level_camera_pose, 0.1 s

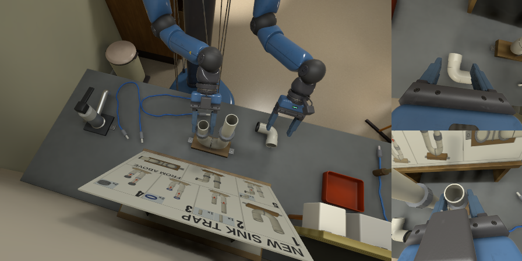R 27 616 251, -9 64 -77, -99 -1 10, 50. L 317 680 277, -21 81 -54, -96 -6 29, 69. Base. Camera 767, 0 93 37, 100 0 0
R507654313491564423401499510050 L579670319479581446404494529069 B500500500

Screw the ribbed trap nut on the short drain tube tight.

R507654313474564427406500533041
